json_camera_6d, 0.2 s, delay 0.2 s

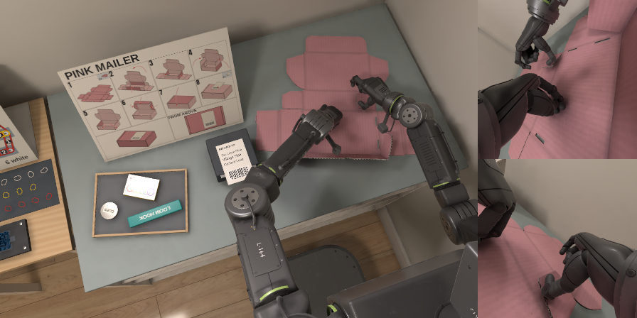R 349 -196 1172, -36 -3 93, -48 -85 -21, 30, tips 16 10 91, 13 67 91, 5 37 62, -8 34 56, -18 33 50. L 264 -94 1161, 0 27 96, -66 72 -20, 0, tips 11 -50 97, 18 -33 98, 4 -35 99, -10 -39 99, -23 -44 92. Base. Camera 1888, 0 -30 -95
{"right": {"position": [0.349, -0.196, 1.172], "rotation": [-0.801, 0.524, -0.289, -0.482, -0.851, -0.208], "gripper": 0.030, "thumb": [0.016, 0.010, 0.091], "index": [0.013, 0.067, 0.091], "middle": [0.005, 0.037, 0.062], "ring": [-0.008, 0.034, 0.056], "little": [-0.018, 0.033, 0.050]}, "left": {"position": [0.264, -0.094, 1.161], "rotation": [0.748, 0.640, -0.177, -0.664, 0.719, -0.205], "gripper": 0.000, "thumb": [0.011, -0.050, 0.097], "index": [0.018, -0.033, 0.098], "middle": [0.004, -0.035, 0.099], "ring": [-0.010, -0.039, 0.099], "little": [-0.023, -0.044, 0.092]}, "base": [0.000, 0.000, 0.000]}

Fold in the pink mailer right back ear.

{"right": {"position": [0.377, -0.205, 1.146], "rotation": [-0.796, 0.514, -0.320, -0.465, -0.858, -0.221], "gripper": 0.027, "thumb": [0.012, 0.011, 0.091], "index": [0.013, 0.067, 0.091], "middle": [0.005, 0.037, 0.063], "ring": [-0.008, 0.034, 0.056], "little": [-0.018, 0.032, 0.050]}, "left": {"position": [0.262, -0.087, 1.175], "rotation": [0.750, 0.634, -0.189, -0.661, 0.718, -0.216], "gripper": 0.000, "thumb": [0.014, -0.066, 0.085], "index": [0.019, -0.028, 0.097], "middle": [0.003, -0.034, 0.100], "ring": [-0.010, -0.042, 0.102], "little": [-0.023, -0.044, 0.092]}, "base": [0.000, 0.000, 0.000]}
